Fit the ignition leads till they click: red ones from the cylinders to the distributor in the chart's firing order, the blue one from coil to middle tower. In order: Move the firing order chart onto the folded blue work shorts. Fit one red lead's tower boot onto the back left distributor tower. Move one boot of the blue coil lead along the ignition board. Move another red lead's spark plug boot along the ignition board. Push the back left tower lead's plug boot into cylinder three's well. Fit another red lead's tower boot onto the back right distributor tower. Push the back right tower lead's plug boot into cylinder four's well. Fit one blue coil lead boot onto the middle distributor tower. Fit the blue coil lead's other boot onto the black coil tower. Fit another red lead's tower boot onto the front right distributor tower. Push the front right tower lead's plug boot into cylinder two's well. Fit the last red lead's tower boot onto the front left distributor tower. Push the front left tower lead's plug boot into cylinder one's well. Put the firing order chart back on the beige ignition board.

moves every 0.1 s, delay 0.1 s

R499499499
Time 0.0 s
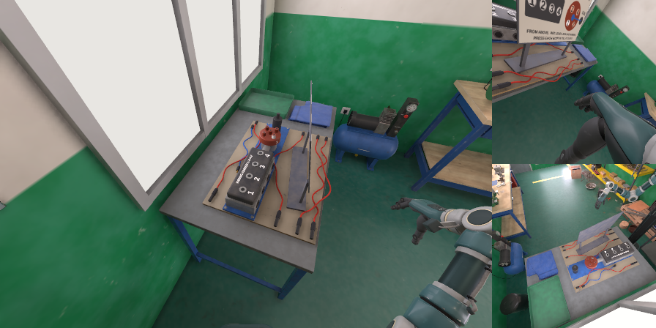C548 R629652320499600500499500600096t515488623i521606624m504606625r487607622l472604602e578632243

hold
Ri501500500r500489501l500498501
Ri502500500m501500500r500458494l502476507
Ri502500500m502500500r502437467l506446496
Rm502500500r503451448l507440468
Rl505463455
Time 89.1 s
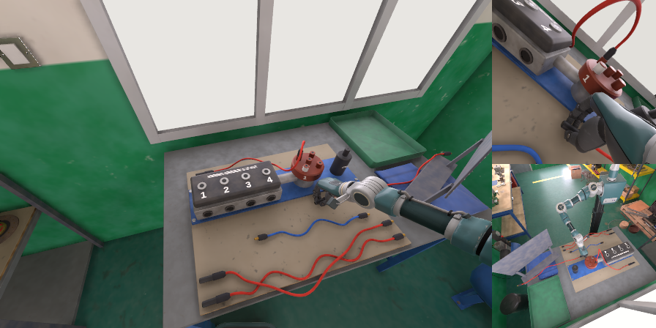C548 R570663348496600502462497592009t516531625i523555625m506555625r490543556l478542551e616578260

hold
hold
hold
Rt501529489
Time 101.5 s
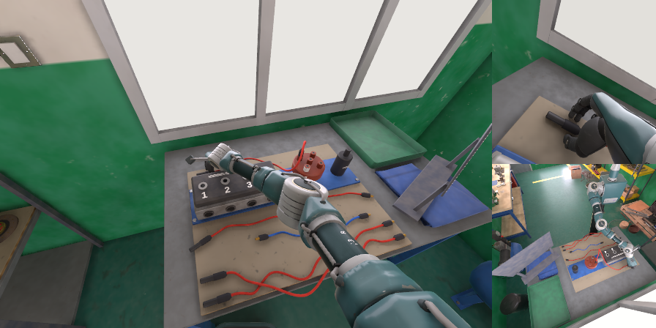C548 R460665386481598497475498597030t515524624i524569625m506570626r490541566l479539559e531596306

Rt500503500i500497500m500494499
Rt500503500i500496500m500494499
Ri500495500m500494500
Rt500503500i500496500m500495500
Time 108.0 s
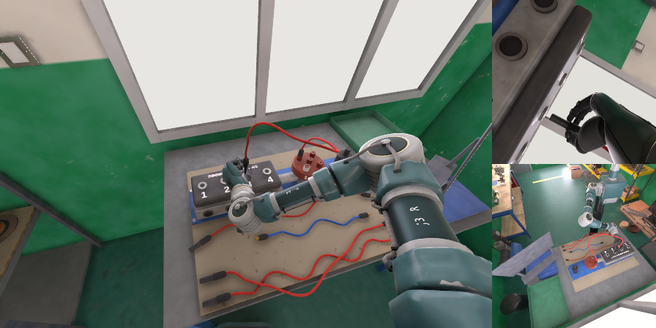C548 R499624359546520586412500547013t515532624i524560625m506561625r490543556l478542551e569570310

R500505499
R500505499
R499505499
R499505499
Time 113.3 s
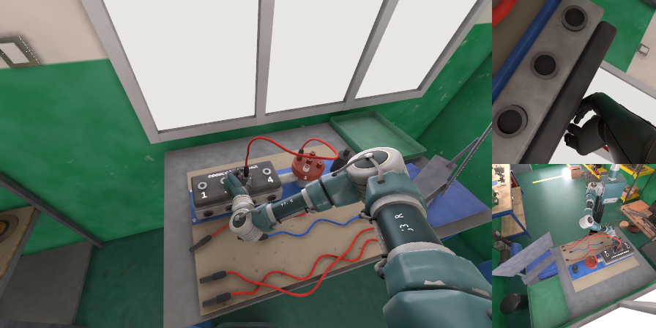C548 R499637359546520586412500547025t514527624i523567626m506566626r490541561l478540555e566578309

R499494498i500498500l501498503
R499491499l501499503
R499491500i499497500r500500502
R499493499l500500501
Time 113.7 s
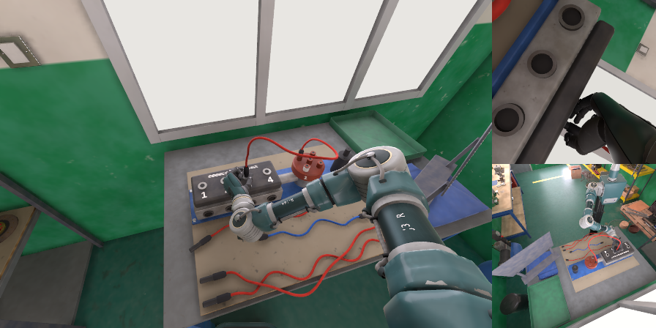C548 R499635358546520586412500547024t515527624i524567626m506566626r490541563l479538558e567577309

Rr500500502l500500501
Rr500499501
Rr500499501
hold
Rt500505500i500494500m500494500
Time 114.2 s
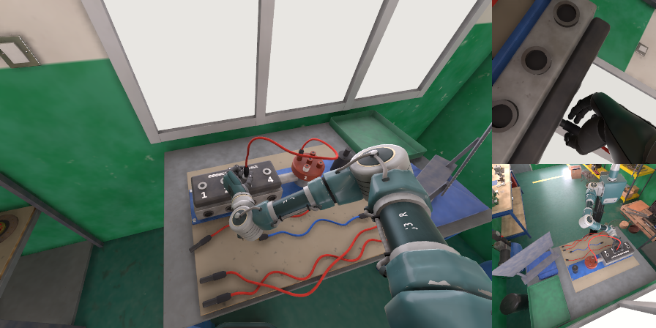C548 R499633358546520586412500547024t515527624i523566626m506566626r490540566l479539559e567576309

hold
Rt500505500i500494500m500494499
Rt501500500i500494500m500498499
Rt501511497i499494498m500494497r500500499
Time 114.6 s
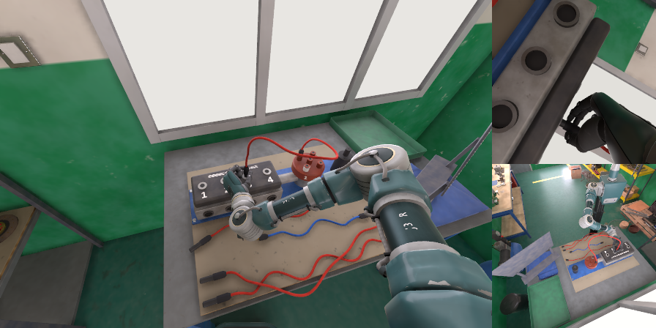C548 R499633358546520586412500547016t515530625i524561626m506561626r490540566l479539559e567577309

Rt503523492i498489496m500489495r500500497l500501498
Rt504532486i497485493m499485493l501500497
Rr500500497l501501497
R499502499i498484494m499485493r500500497l501501497e498498501
R499505499i498484494r500500497
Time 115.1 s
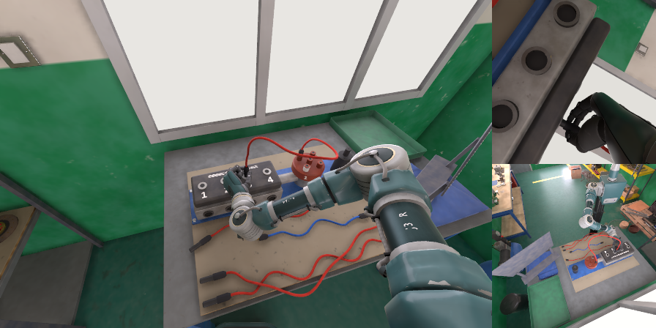C548 R499633358546520586412501547012t515533624i523560625m505560625r490540562l479539556e567576310

R500509499t504530487r500500497l500500498
R501513499
R501516499m500484493r500501497l500500498
R501517499
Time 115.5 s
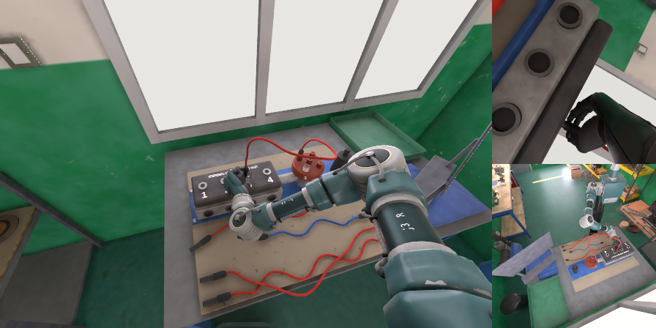C548 R499635359546519587412500547012t513533624i523559626m505560625r491540559l479540554e566578310

R501514499
Rr499501499l500501499
hold
hold
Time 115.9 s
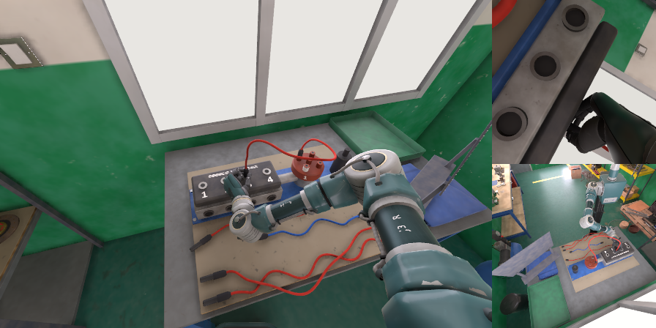C548 R499637360546518587412498547012t512532624i522559625m505560625r490542557l478541552e566580310

Rr500501499l500501499
R501508499
R501503499
R501499499
R500497499e501495501
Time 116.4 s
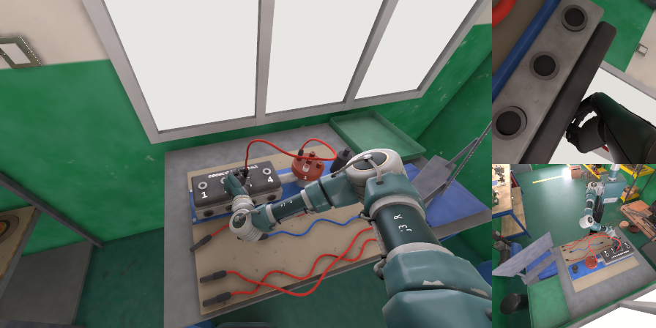C548 R499636359546519587412500547012t514532624i523559626m505560626r490542556l478542551e566579310

R500499499e499497501
R500501499e499498501
R500502499
hold
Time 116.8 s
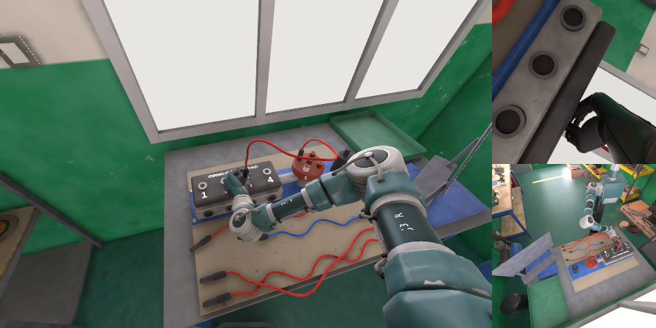C548 R499636359546520587412500547012t514532624i523559626m505560626r490542556l478542551e566578310

hold
Rt501516495i499492497m500492497
R500501498t501500500i500499500m500499500
Rt500499500i500501500m500501500
Rt500499500i500502500m500502500
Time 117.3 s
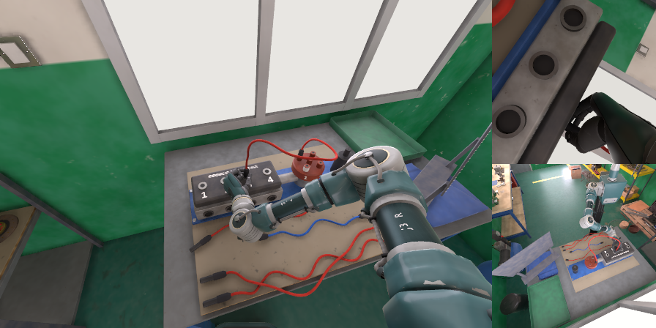C548 R499636359546519587412500547015t514530624i523560626m505561626r490542556l478542551e566578310

Rt500499500i500502500m500502500
Rt500498500i500503500m500502500
Rt500492500i500510500m500508500r500500503l500499503
Rt501488500i501517499m501513499r500499504
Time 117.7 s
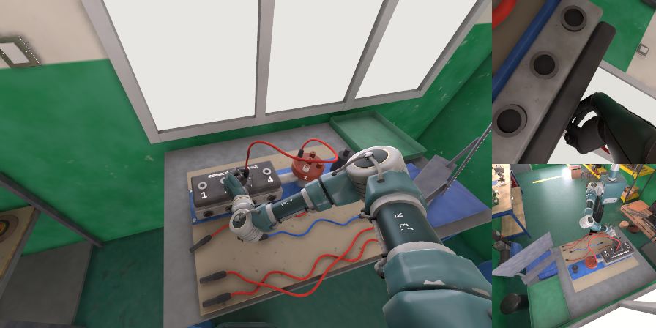C548 R499636358546520586412500547019t514528624i523562626m505563626r490542556l478542551e566578310

Rt501485500i501522498m501516499r500497504l501498506
Rt501484500i500518499m501517500r500499505l500499503
Rt500483500i500515500m500517500l500500503
Rt500482500i500512501m500517500r500500504l500500502
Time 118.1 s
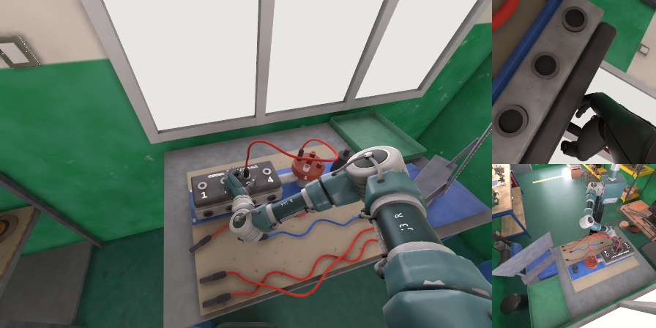C548 R499636358546520586412501547060t515510625i523587624m506584626r490540562l478540556e566578309

Rt500485499i500509501m500515499r500500502
Rt500491500m500509500r500500502
Ri500505500l501500501
Ri500503500
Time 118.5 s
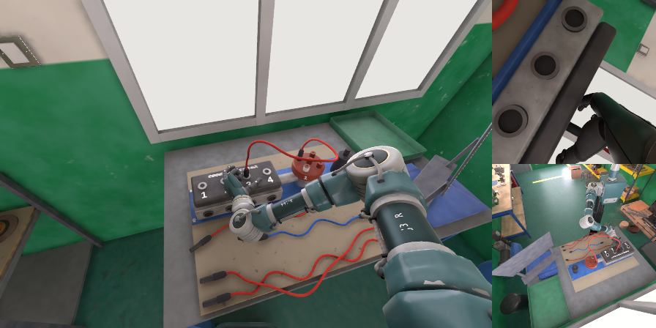C548 R499636358546520586412500547092t515493624i523598626m506601625r490541565l478540558e566578309

hold
R499499499l500499501
R497497496
R495494492
R493490489
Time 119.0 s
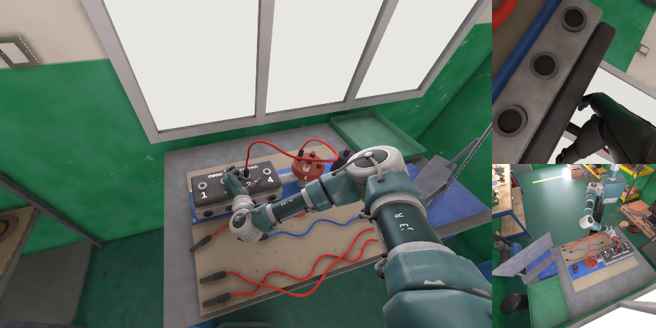C548 R499636358546520586412500547093t515492624i524601626m506601626r490541566l479539560e566578309

R492488486
R491484483
R489478479e494494503
R492475478498500501500e499489503
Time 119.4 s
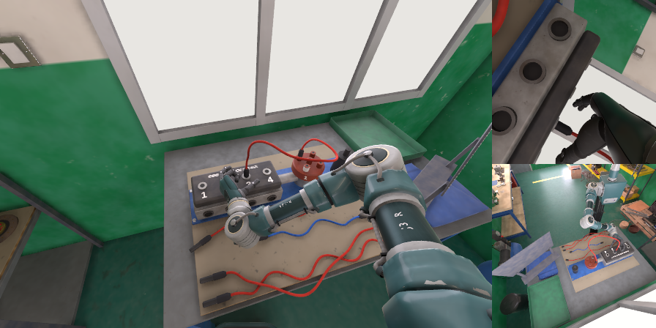C548 R496631353546520586412501547093t515492624i524601626m506601626r490541566l479539560e565577310

R500478479495500503500e509488500
R512483483490500505500e524485495
R521489487486499507500
R525492490484499508500
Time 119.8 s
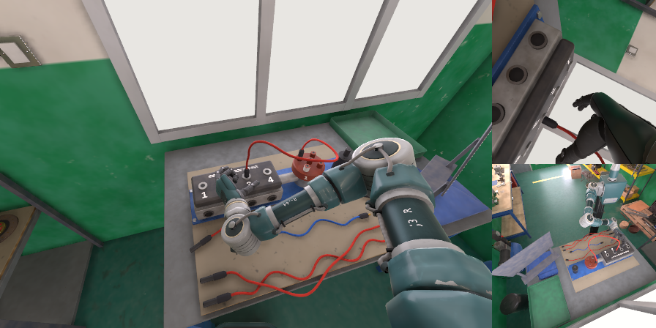C548 R497623344545528585412501547093t515492624i524601626m506601626r490541566l479539560e569572310

R527495491483499508500
R527495491482499508500
R528495491482498508500e547476470
R528495491483498509500e546474466
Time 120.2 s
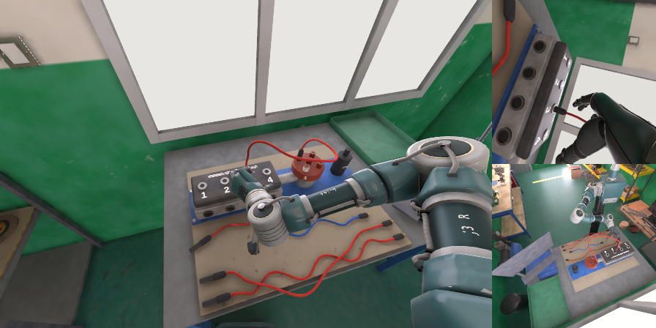C548 R507621340539553575411501545093t515492624i524601626m506601626r490541566l479539560e587565301

R529495491483499509500e542478463
R528495492482499508500
R528494493482499508500
R528492494483499509500
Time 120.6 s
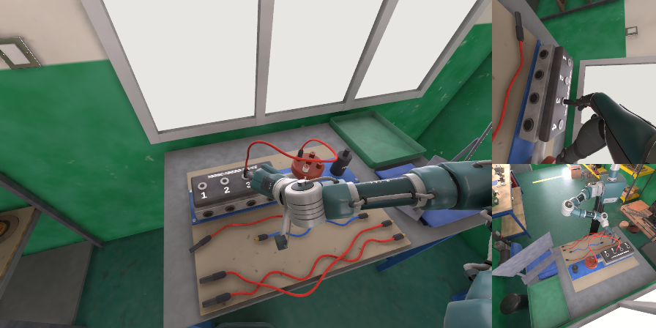C548 R519620336529575560410501543093t515492624i524601626m506601626r490541566l479539560e604555287

R527491494484500510500
R526489495487503512500
R525488496492507514500
R525488495495510515500
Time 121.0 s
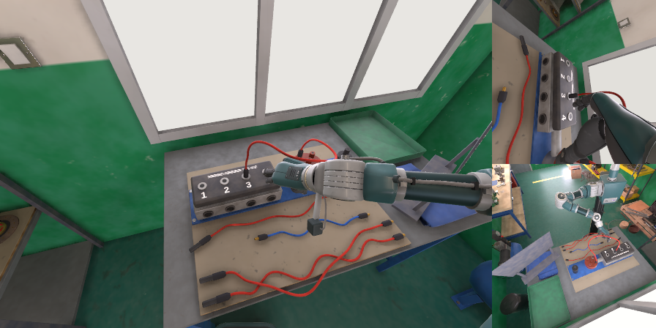C548 R530617334517590541410497543093t515492624i524601626m506601626r490541566l479539560e615550270

R525488495496511515500
R524486496496511515500
R524485498496511516500
R524485498496511516500
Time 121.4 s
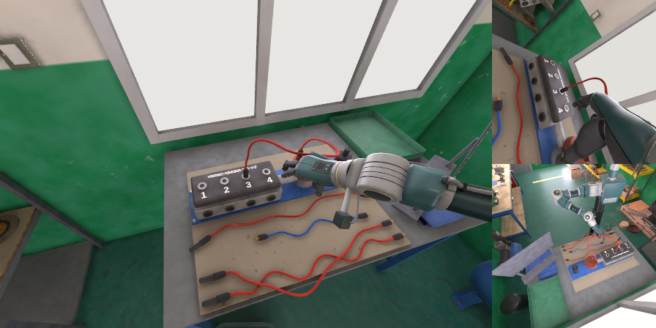C548 R541612332502594534420481557093t515492624i524601626m506601626r490541566l479539560e622553252

R524485498496511515500
R524485497496511515500
R524484497496511515500
R523485497496510515500e499514469
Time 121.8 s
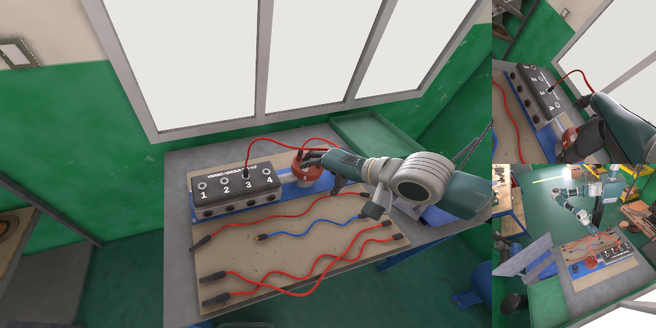C548 R551606331485594530437468570093t515492624i524601626m506601626r490541566l479539560e624557237

R521486497496510514500
R518488498497508512500
R512491498498506509500
R506495498499503505500
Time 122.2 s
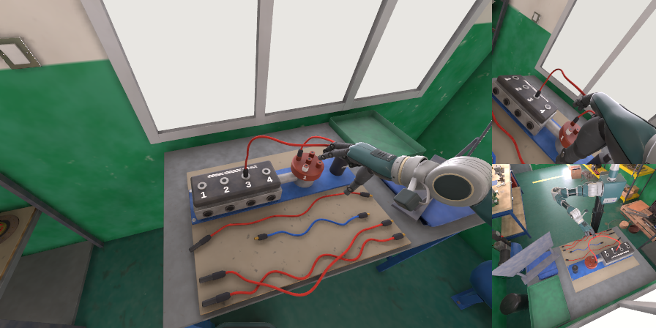C548 R560599331470591528455460580093t515492624i524601626m506601626r490541566l479539560e624562226

hold
hold
hold
hold
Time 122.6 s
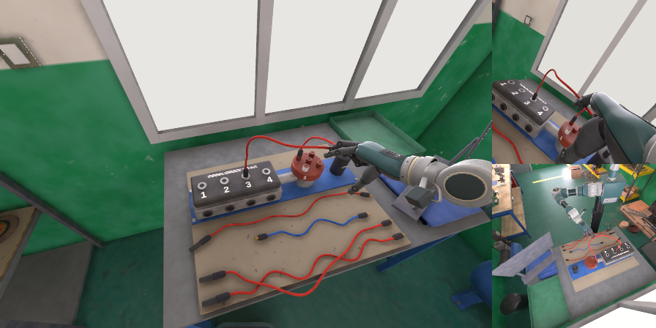C548 R561598330466590528459459581093t515492624i524601626m506601626r490541566l479539560e624563224

hold
R498500499
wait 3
R497490495
R496479492
R495472492
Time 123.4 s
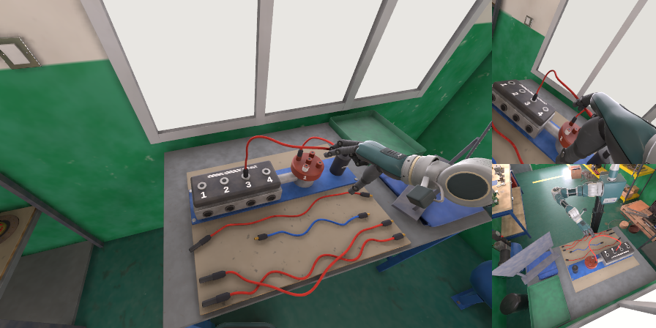C548 R561596329466590528458459581093t515492624i524601626m506601626r490541566l479539560e624563223

R493472496
R488480509
R485490523
R484501531
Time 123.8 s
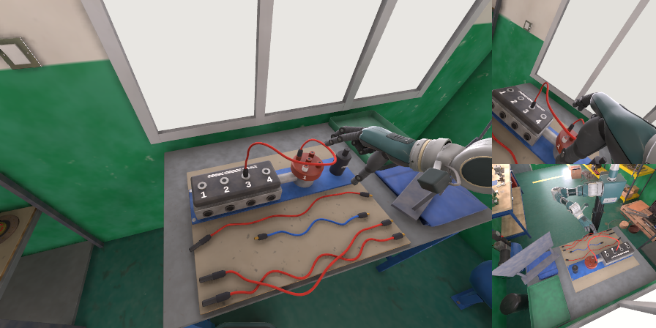C548 R558586331466590528458459581093t515492624i524601626m506601626r490541566l479539560e624562226

R484508532
R485515529
R486519526
R487523523
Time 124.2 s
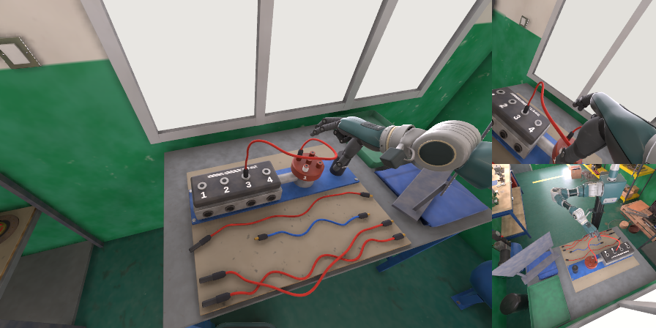C548 R552591344466590527458460581093t515492624i524601626m506601626r490541566l479539560e624555241

R488526522
R487524523e492492531
R485518526e489490535
R483504530
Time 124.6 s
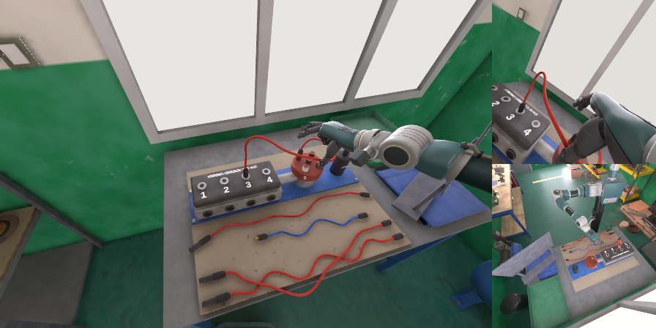C548 R547601354466590528458460581093t515492624i524601626m506601626r490541566l479539560e621552254

R482493532
R481485533
R481484532
R480486533500501500500
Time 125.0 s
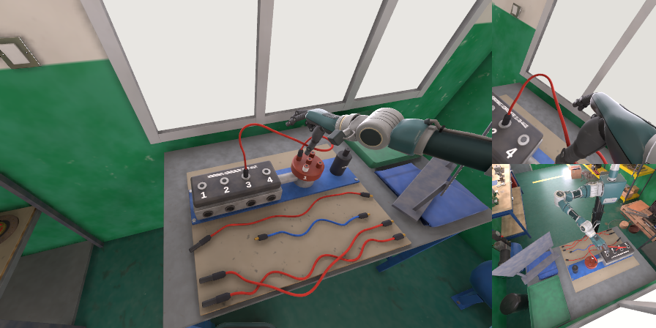C548 R539597370466590528458459581094t515492624i524601626m506601626r490541566l479539560e613546272

R479492533e478490532
R478498531500503500500e476489531
R478502529500505499500e475493530
R478507528500506499500e475500529
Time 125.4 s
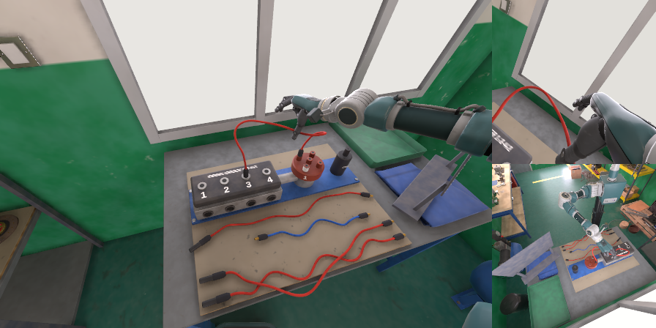C548 R531596384468590528461461583094t515492624i524601626m506601626r490541566l479539560e604542285

R479511527499506499500
R479514526499505500500
R478514526500505500500
R478514526500505499500
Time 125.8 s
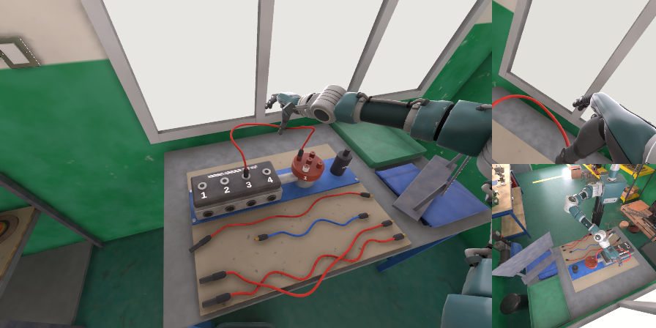C548 R524601394470591528467462586093t515492624i524601626m506601626r490541566l479539560e596544294

R478514525499505499500
R478514525499506500500
R480511524500506499500
R489494515500505499500e479498512
